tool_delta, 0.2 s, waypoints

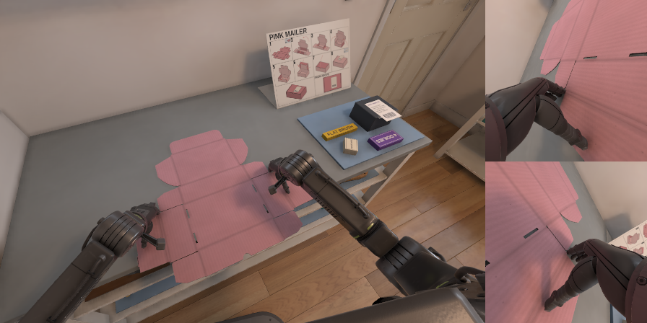R 121 609 424, 21 98 4, -44 6 90, 81, tips 13 -11 103, 18 90 104, 2 89 105, -11 90 102, -24 88 86. L -263 609 259, -21 98 -4, -6 -5 -100, 81, tips 13 10 103, 17 -89 104, 3 -91 105, -11 -90 102, -24 -88 86. Base. Head -11 50. Camera 622, 0 77 64, 100 0 0

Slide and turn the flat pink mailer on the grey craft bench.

R502499503500501499500t500500500i501500500m503498501r500500500l500500500 L502502502499500500500t500500500i500501501m501503501 B500500500
